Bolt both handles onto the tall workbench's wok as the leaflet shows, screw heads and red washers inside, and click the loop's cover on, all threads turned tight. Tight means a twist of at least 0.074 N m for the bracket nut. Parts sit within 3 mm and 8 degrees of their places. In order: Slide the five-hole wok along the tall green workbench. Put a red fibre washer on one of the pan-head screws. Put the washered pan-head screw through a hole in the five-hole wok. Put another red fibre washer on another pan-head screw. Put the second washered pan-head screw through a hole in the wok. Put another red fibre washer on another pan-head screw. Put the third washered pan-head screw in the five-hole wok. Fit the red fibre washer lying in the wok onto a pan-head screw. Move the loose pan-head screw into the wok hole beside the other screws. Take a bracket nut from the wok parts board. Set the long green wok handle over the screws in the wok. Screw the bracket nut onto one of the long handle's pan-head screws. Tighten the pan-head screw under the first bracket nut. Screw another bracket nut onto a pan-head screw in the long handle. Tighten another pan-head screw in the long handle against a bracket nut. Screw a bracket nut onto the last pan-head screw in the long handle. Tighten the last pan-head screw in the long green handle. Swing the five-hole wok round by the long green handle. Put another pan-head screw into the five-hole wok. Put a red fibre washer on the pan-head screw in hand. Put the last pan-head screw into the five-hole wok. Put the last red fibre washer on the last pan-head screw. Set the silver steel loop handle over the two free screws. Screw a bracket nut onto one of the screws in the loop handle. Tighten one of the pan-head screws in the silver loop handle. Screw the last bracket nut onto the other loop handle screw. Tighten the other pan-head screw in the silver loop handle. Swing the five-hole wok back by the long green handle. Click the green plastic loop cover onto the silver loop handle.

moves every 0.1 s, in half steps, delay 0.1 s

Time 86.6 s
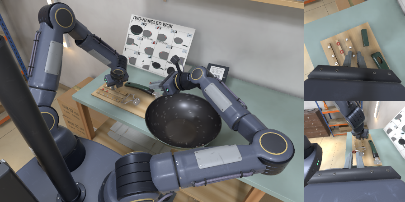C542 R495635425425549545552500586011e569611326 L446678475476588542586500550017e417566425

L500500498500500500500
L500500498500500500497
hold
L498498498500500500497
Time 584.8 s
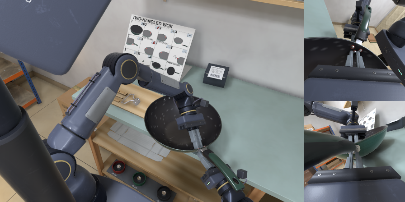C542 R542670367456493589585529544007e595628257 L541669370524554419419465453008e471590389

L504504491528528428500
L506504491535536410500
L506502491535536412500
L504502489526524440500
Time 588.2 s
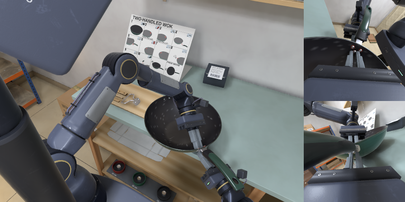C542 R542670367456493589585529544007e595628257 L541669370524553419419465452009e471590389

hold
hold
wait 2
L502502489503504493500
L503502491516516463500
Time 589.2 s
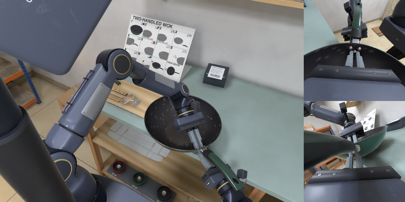C542 R542670367456493589585529544007e595628257 L542669370534555424407508464008e465588392

L502502489510512474500
hold
hold
R494496503 L500502490500502500505
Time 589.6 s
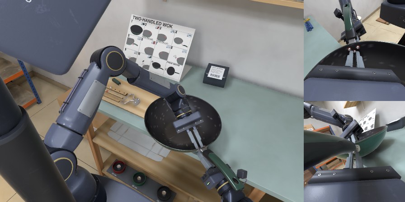C542 R542670367456493589585529544007e595628257 L543669370540554426409535477008e461588395

R496496499 L500502490497498507500
R496498499 L497500494486486537500
L492498499472472570500
L490498502463464590504
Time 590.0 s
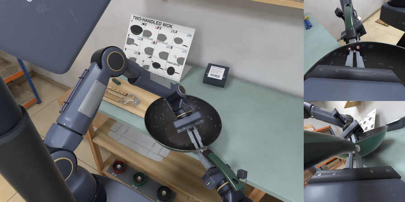C542 R542670367456493589585529544007e595628257 L542669370537554425407525472008e462588394

L490498500465464588496
L494496499478476559500
hold
L496498499
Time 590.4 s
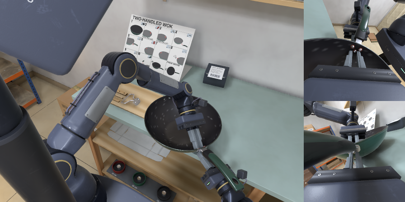C542 R542670367456493589585529545007e595628257 L541669370525554419418467453013e471589389

L498500498500500500500
hold
hold
hold
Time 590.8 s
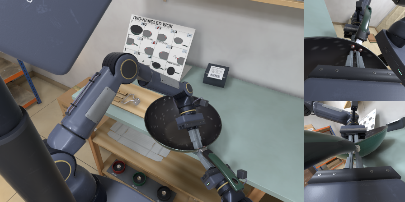C542 R542670367456493589585529545007e595628257 L541669370524554419419465453008e471590389

hold
hold
hold
R496498501
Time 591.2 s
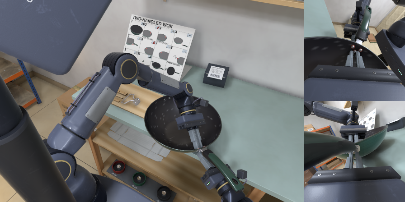C542 R542670367456493589585529544007e595628257 L541669370524554419419465453008e471590389

hold
hold
hold
hold
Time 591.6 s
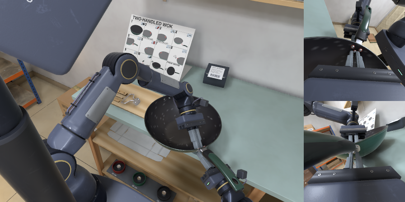C542 R542670367456493589585529544007e595628257 L541669370524554419419465453008e471590389

L498498498
R496496501 L497500496
R495496505 L499502492
R493494507 L500502488
hold
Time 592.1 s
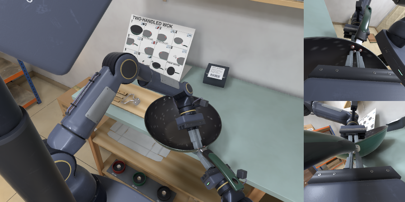C542 R542670367456493589585529544007e595628257 L541669370524554419419465452009e471589389

R493494507 L500502490500500500497
hold
hold
hold
hold
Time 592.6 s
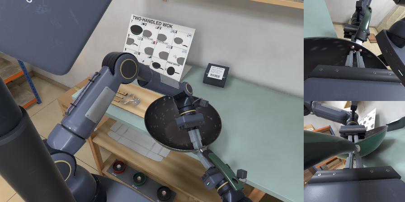C542 R542670367456493589585529544007e595628257 L541669370524554420419465452009e471589389

hold
L500502490501504494500
L503502491514516463500
L504504491528530428500
L506502491537536410500
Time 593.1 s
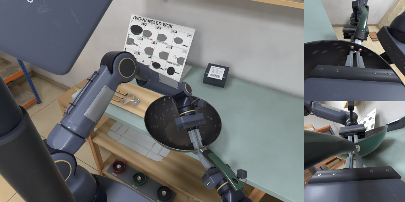C542 R542670367456493589585529544007e595628257 L542669370528555421412481456008e470589390

L506502491537536410500
L504502491522524443500
L502502489508512476500
hold
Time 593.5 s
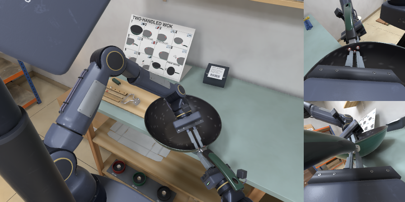C542 R542670367456493589585529544007e595628257 L542669370540554426409534476008e461588394

hold
R494496503 L500502490500500500505
R496496501 L500502490499498506500
R496496499 L497500494486486537500
L492498499472472570500
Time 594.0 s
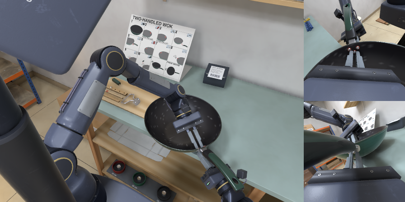C542 R542670367456493589585529544007e595628257 L542669370540554425409534476008e461588395

L490498502464464592504
R496498501 L490498500465466588496
L493498497478478557500
L496498499492490522500
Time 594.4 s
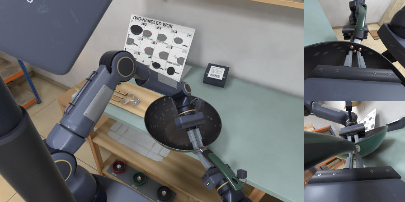C542 R542670367456493589585529545007e595628257 L541669370526554420414475455013e470589390

hold
hold
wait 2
L497498496
L497500494
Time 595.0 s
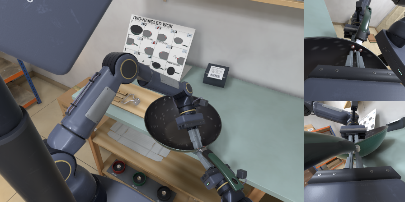C542 R542670367456493589585529545007e595628257 L541669370524554419419465453009e471589389

R497496505 L501502492
R495496507 L502502489
R494494509 L502502487
L500502488500500500497
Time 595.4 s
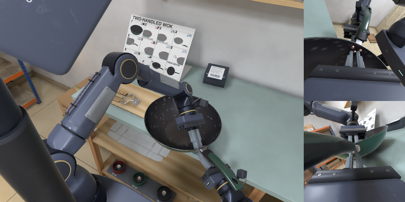C542 R542670367456493589585529544007e595628258 L541669370525554419419465452009e471589389

hold
hold
hold
L500502488501504494500
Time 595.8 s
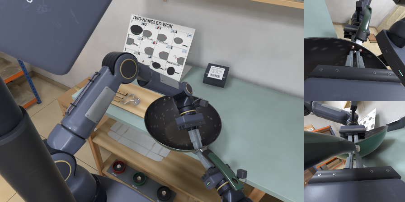C542 R542670367456493589585529544007e595628258 L541669370525554420419465452008e471589389

R493494507 L502502489514516463500
L504504491528530428500
L506502491536538408500
L506502491535536412500
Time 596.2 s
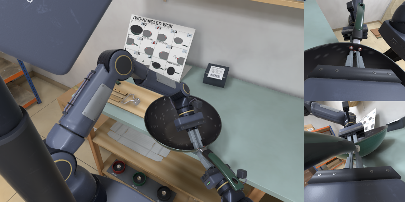C542 R542670367456493589585529544007e595628258 L542669370532555423408499461008e467588391

L504500489524526441500
L502502489
hold
hold
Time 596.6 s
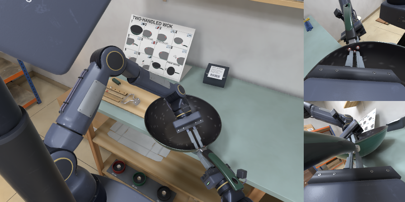C542 R542670367456493589585529544007e595628258 L542669370540554425409535477008e461588395

R494496503 L502502487500500498505
R496498501 L500502490499498504500
R496498499 L495500495486486537500
L492498499472472572500
L492498499464464592504
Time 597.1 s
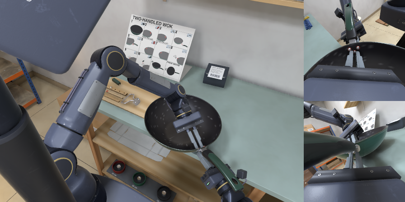C542 R542670367456493589585529545007e595628257 L542669370538554425407526472008e462588394

R498498500 L492498499465464590496
L494498499477478555500
L496498499490490524500
hold
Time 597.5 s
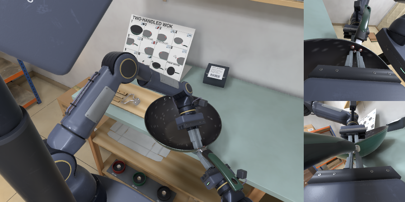C542 R542670367456493589585529545007e595628258 L541669370524554419418467453008e471589389

hold
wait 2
L498498498
L497498496
R495496505 L499500492
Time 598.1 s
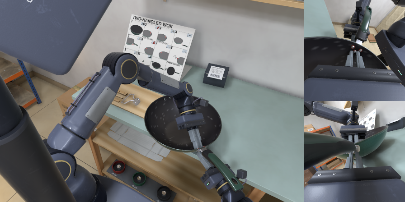C542 R542670367456493589585529545007e595628258 L541668370524554419419464453008e471589389

R493496507 L500502490
R493494507 L500502488
L500502488500502498497
hold
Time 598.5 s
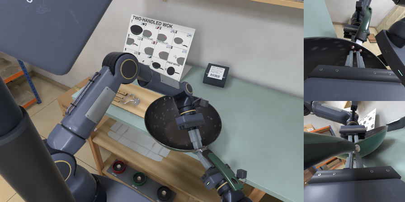C542 R542670367456493589585529544007e595628258 L541669370524554419419465452009e471589389

hold
hold
L500502490501502496500
L502502489514514463500
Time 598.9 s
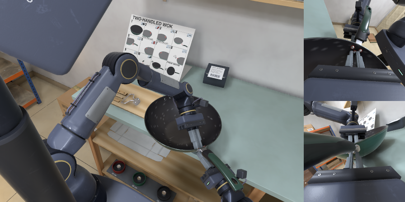C542 R542670367456493589585529544007e595628258 L541669370524554419419466453009e471589389

L504502491528528428500
R493494507 L504502491536538408500
L504502491537538410500
L504500491524526441500
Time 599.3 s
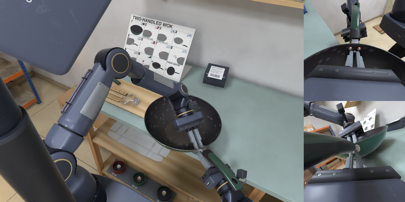C542 R542670367456493589585529544007e595628258 L542669370536555424407517468009e465587392

hold
hold
hold
R494496503 L500502490500500498505
R496498499 L500502490497498505500
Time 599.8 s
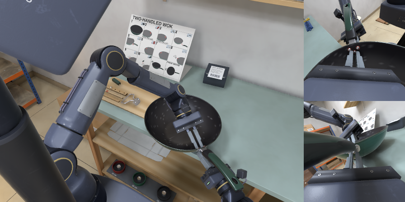C542 R542670367456493589585529544007e595628258 L542669370540554426409535477009e461588394

L495500495484486537500
L492498499472474572500
L492496501465464590496
L492496499465464588500
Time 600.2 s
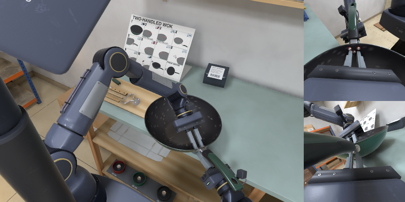C542 R542670367456493589585529544007e595628258 L542669370534555423407509466014e465587392

L493498497478478557500
L496500499492492522500
L498498498
hold
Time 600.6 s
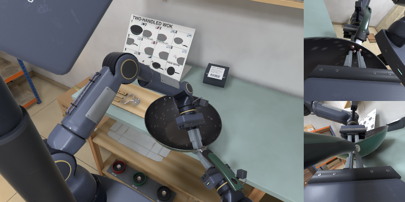C542 R542670367456493589585529545007e595628258 L541668370523554419419465453014e471589389

hold
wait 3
L498500498
L499500496
R496496503 L501502492
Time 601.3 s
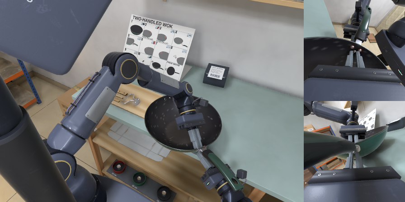C542 R542670367456493589585529545007e595628258 L541668370524554419419465453009e471589389

R495494507 L502502487
R493494507 L502502487
hold
R493494507 L500502490498500500495
L500502490498500500495
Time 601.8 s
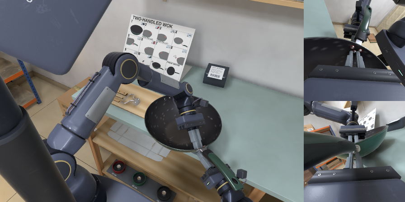C542 R542670367456493589585529544007e595628258 L541669370524554419419465452009e471589389

L500502490500500500495
hold
hold
hold
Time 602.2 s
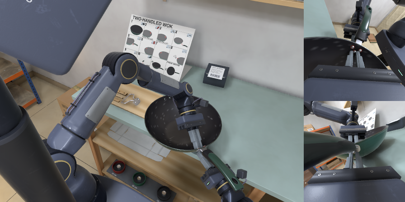C542 R542670367456493589585529544007e595628258 L541669370524554419419465452008e471589389

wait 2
R493494507496494513500
R491494508491488528500 L502502489
R491494508486486537500
R491494506488486535500
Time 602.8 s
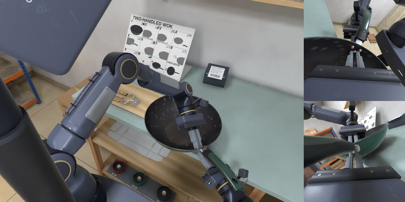C542 R542670367453492588580538547007e595626260 L541669370525554419420465452008e471589389

R491494508492490524500
R493494507497498507500 L500502488499502496500
R493494507504506487500 L502502489507508481500
R494496509509510472500 L502502489514516465500
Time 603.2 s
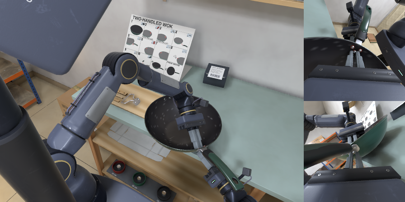C542 R541670367449489585570553549007e596624264 L541669370525554419419466452008e471589389

R496496509514514465500 L502502489518520454500
R493496507514514465500 L504502489516520454500
R493494507508508478500 L502502487511514470500
L502502487
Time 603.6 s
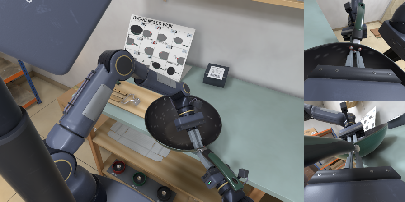C542 R542670367455492589583533545007e595627259 L542669370531555422409494460008e467588391

R493494505496494513500
R491494506491488528500
R491494506488486535500
R491494506488486533500
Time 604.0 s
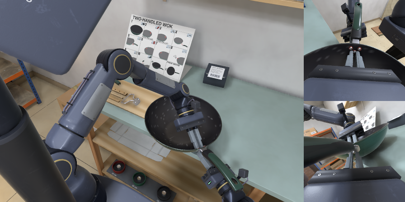C542 R542670367453491588580539547007e596626261 L542669370532555423407500462008e466588391

R491494508492490522500
R493494507497496509500 L502502489501502496500
R493494507504506489500 L502502489509508480500
R494496509509512472500 L504502489514514465500
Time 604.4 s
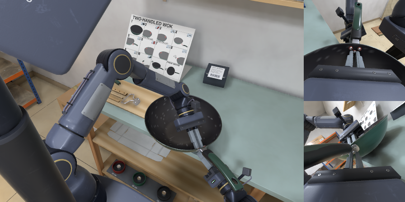C542 R541670367449489585569553549007e596623265 L542669370532555423407501462008e466588391

R493496507514514465500e497526472 L504502489518518454500
R493496507514512465500e495528470 L504502489518520454500
R493496507508508476500 L502502489513514469500
R493494507503502491500
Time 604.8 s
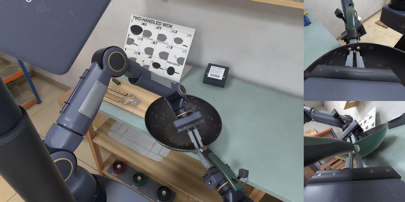C542 R542670367455492589583533545007e595627259 L542669370539554425408530474008e462588394

R491494506496494513500
R491494506491488528500
R491494506488486535500
R491492506488486535500
